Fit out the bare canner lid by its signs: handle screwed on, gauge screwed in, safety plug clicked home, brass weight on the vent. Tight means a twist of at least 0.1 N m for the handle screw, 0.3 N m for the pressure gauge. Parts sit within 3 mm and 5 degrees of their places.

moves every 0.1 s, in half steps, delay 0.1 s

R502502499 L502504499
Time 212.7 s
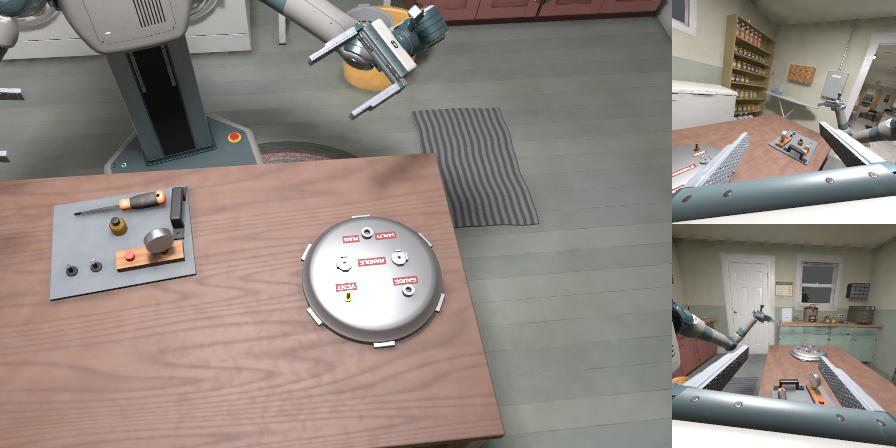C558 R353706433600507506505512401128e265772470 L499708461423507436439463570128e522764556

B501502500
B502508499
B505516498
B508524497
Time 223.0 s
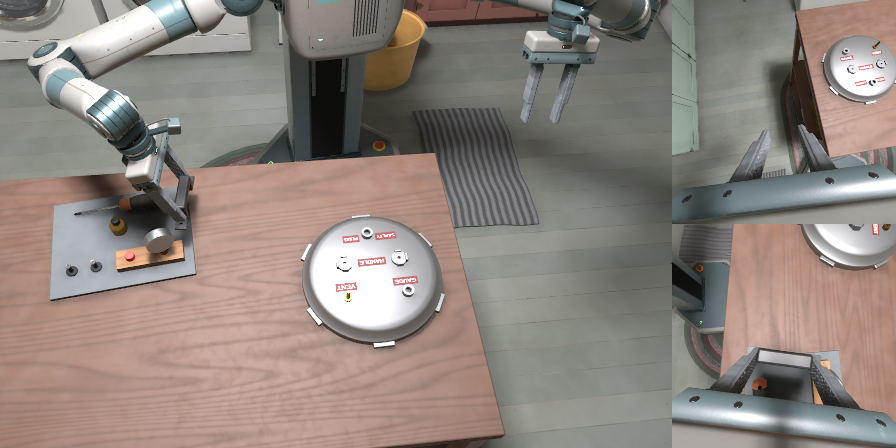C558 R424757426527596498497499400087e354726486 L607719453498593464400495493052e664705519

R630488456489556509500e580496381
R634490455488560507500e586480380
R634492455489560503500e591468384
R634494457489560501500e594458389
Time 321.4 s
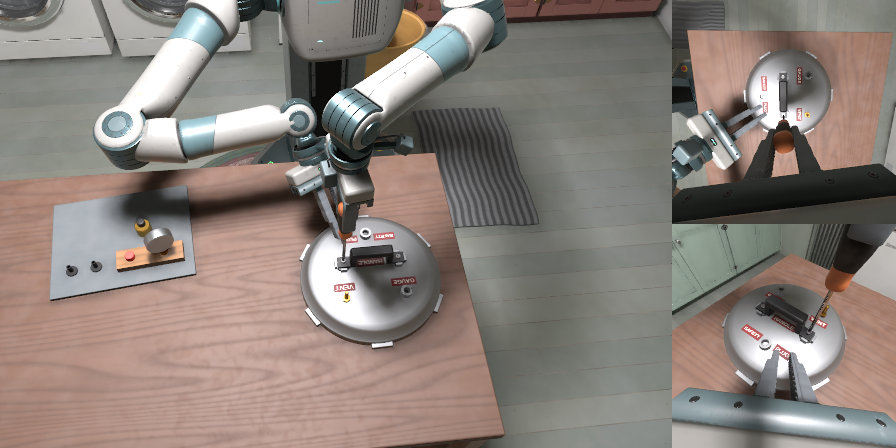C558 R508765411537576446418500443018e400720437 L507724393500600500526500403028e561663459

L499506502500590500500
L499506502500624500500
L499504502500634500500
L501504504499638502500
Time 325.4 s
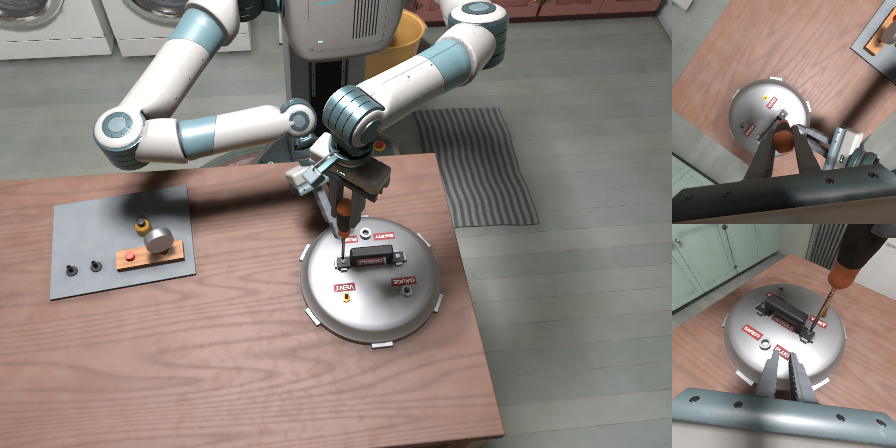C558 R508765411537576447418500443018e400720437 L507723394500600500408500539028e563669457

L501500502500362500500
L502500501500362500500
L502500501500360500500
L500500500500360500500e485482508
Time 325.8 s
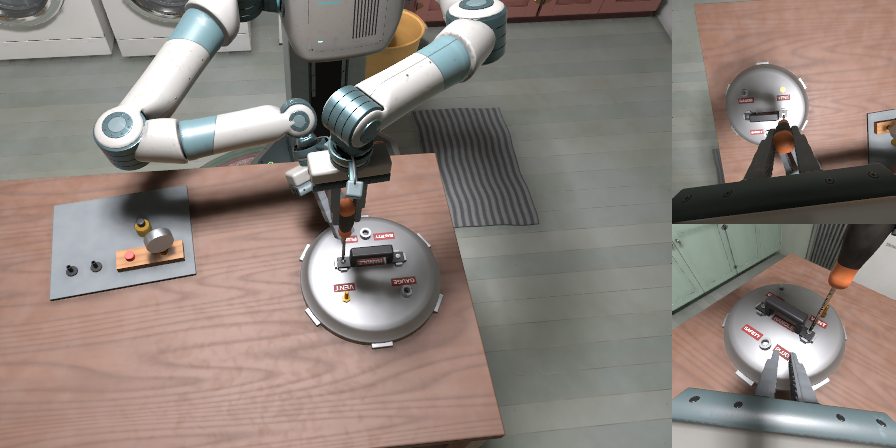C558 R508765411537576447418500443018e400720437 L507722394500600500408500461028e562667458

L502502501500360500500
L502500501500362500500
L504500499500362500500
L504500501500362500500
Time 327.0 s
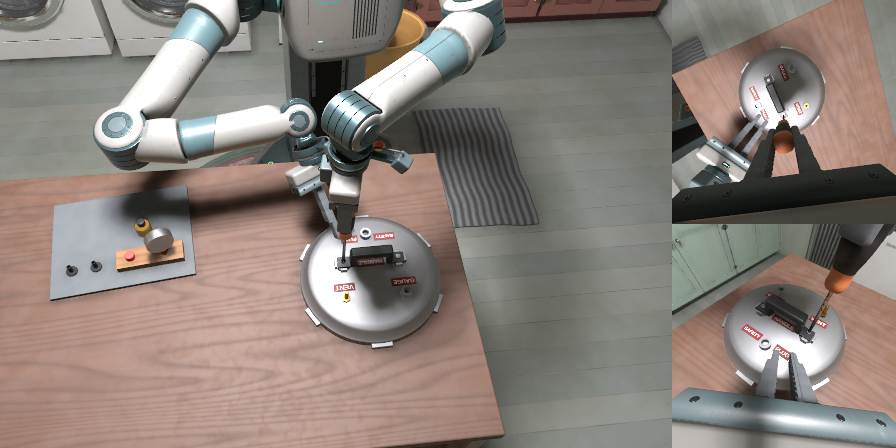C558 R508765411537576447418500443018e400720437 L507724393500600500468500405028e562665459

L501504504500638500500
L501504504500638500500
L501504504500640500500
L501504504499640502500
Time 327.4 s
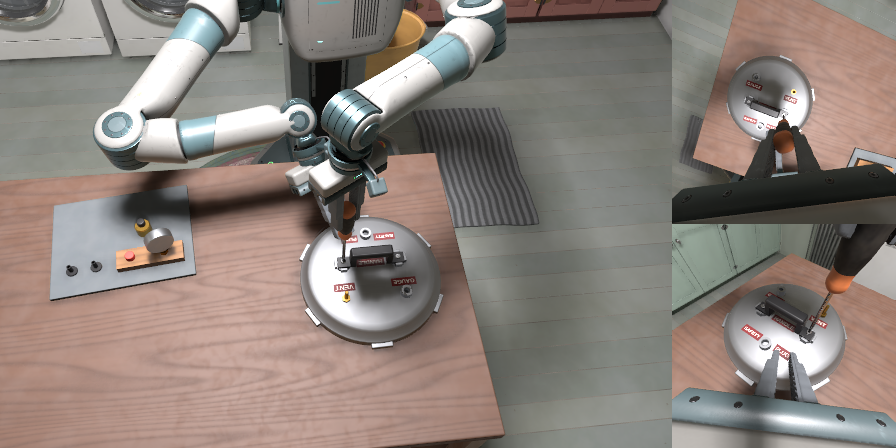C558 R508765411537576447418500443018e400720437 L507724394500600500410500457028e563667458

L501504502499640502500
L501504502499638502500
L501504502500638500500
L501504502500640500500
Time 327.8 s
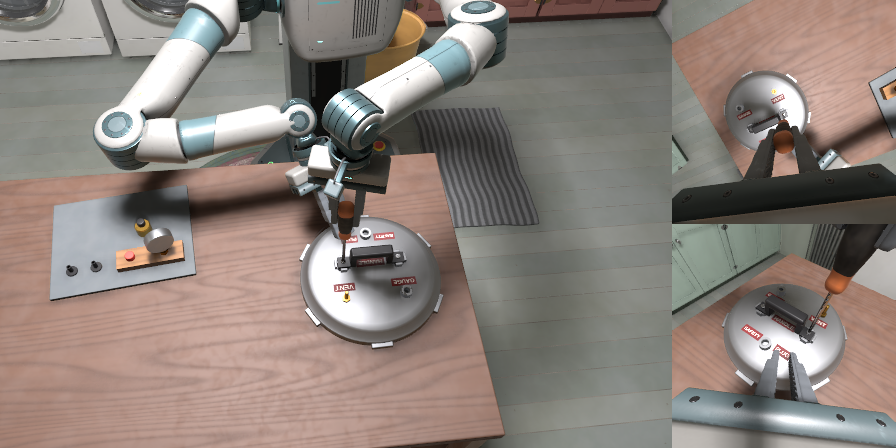C558 R508765411537576447418500443018e400720437 L507724394500600500406500535028e563670457

L501504502499640502500
L503504503499640502500
L503504503499638502500
L501504502500638500500
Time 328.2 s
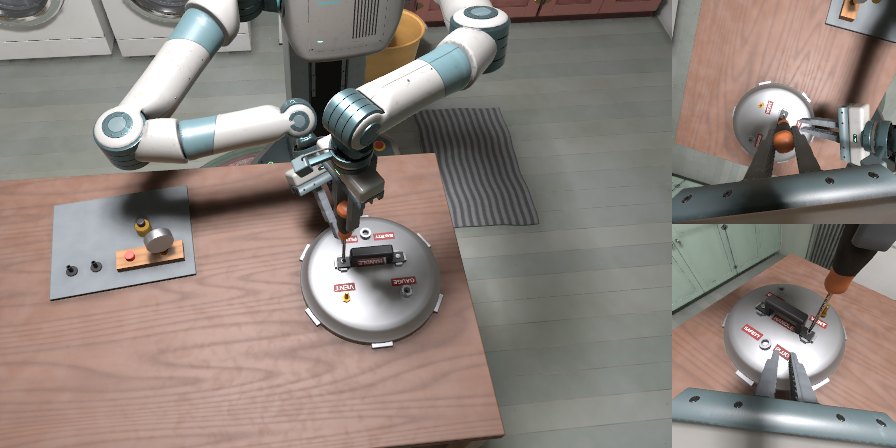C558 R508765411537576447418500443018e400720437 L508724394500600500461501592028e564672456

L502504501502640501500
L502504501502640501500
L502504501502640501500
L502504501499638502500
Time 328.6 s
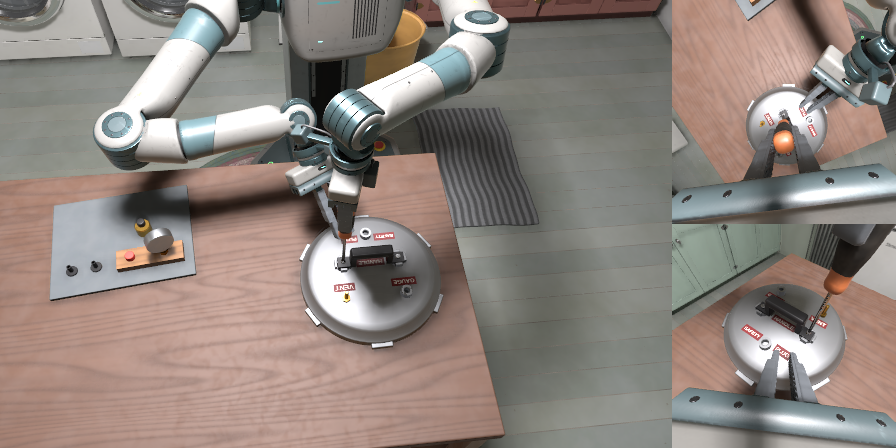C558 R508765411537576447418500443018e400720437 L508724394500600500539500592028e564673456

L502504501500638500500
L502504501500640500500
L500502500500632500500
L499496502500594500500
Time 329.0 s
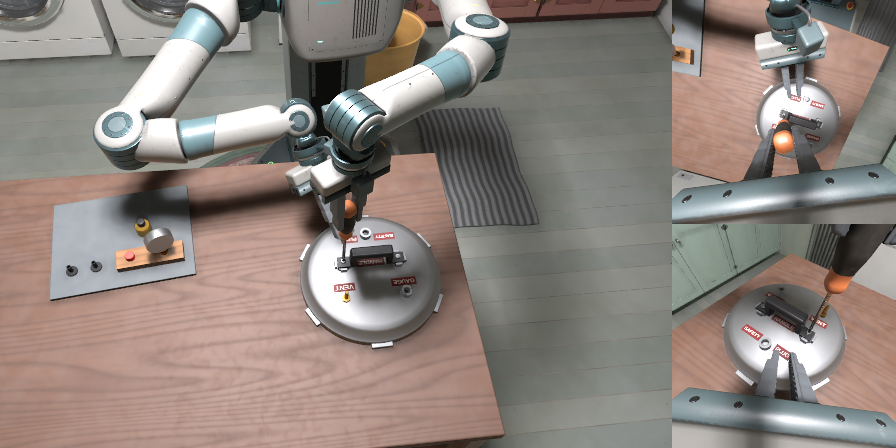C558 R508765411537576447418500443018e400720437 L508724393500600500593500537028e564675455

L501490502500552500500
L501488502
hold
hold
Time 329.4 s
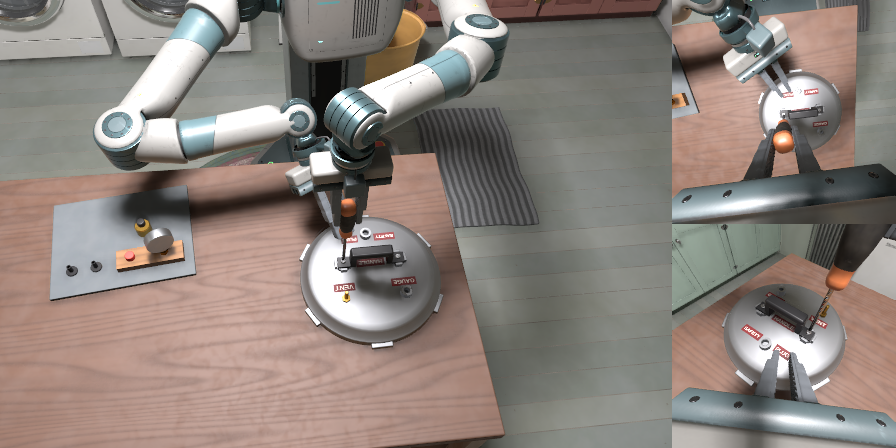C558 R508765411537576447418500443018e400720437 L508723393500600500599500515028e564675455

hold
hold
L501500502500454500500
L501500504500410500500
L501500504500376500500
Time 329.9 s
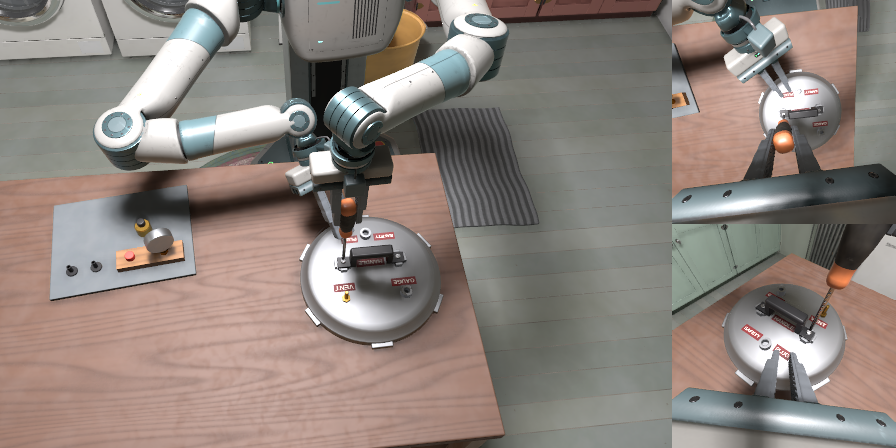C558 R508765411537576447418500443018e400720437 L508723393500600500596500527028e563674455

L501502504499366502500
L501502504499362502500
L501502504499362502500
L501500504500362500500
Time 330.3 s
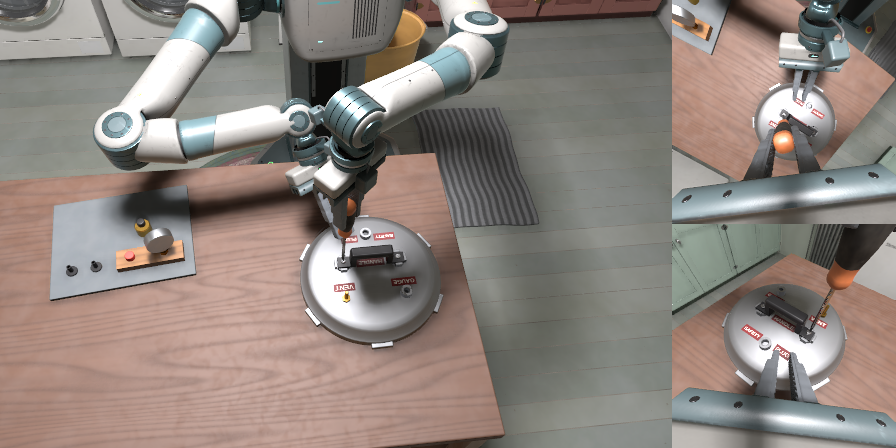C558 R508765411537576447418500443018e400720437 L507723394500600500551500586028e564673456

L501500502500362500500e492484506
L501500504500362500500
L501500502499360502500
L499500504499360502500
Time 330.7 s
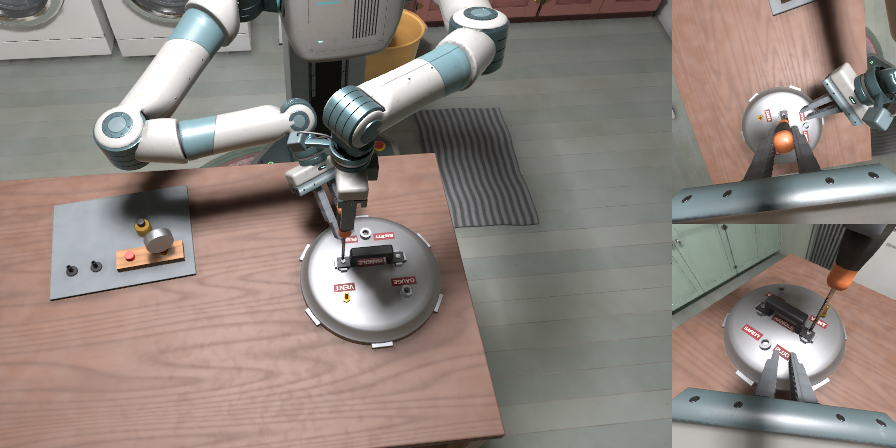C558 R508765411537576447418500443018e400720437 L507723394500600500474500597028e564670457

L501502502500360500500
L499502502500362500500
L500502500500362500500
L500500500500362500500
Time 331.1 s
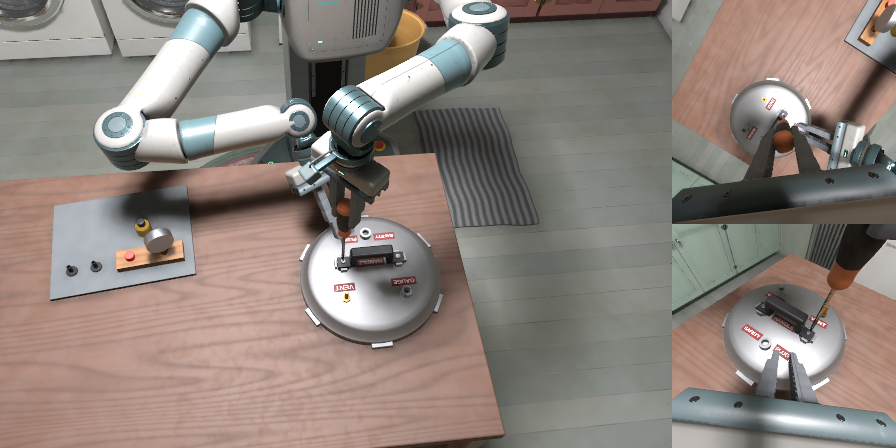C558 R508765411537576447418500443018e400720437 L507723394500600500412500548028e563669457

L499500502500360500500
L502500501500360500500
L500502500500360500500
L502502501500362500500
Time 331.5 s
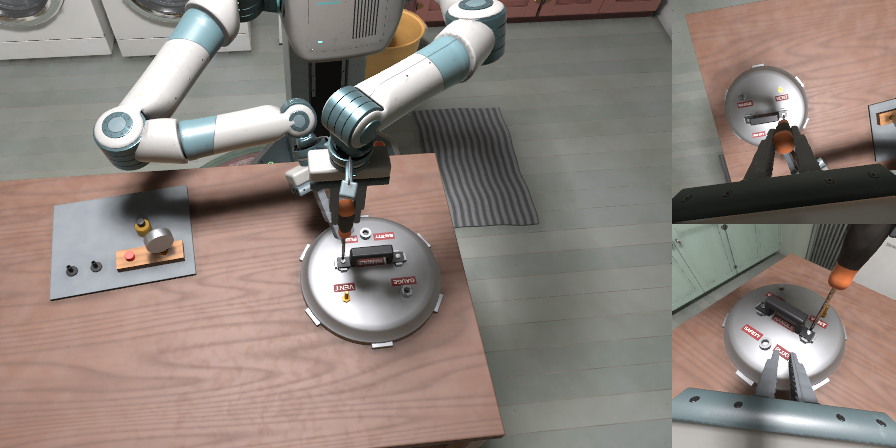C558 R508765411537576447418500443018e400720437 L507723394500600500405500470028e562667458

L502500501500362500500
L504500501500362500500
L502500501500360500500
L502502501500360500500
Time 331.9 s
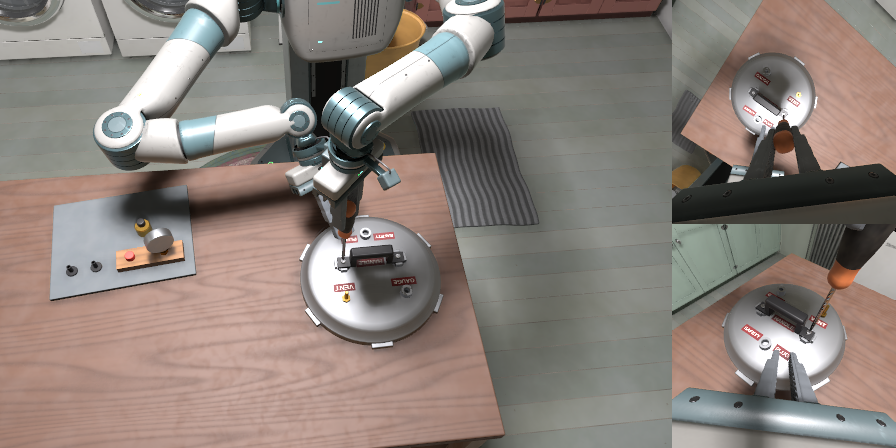C558 R508765411537576447418500443018e400720437 L507723393500600500455500411028e561665458

L502502501500368500500
L504508501500406500500
L503514503500456500500
L503514503500526500500
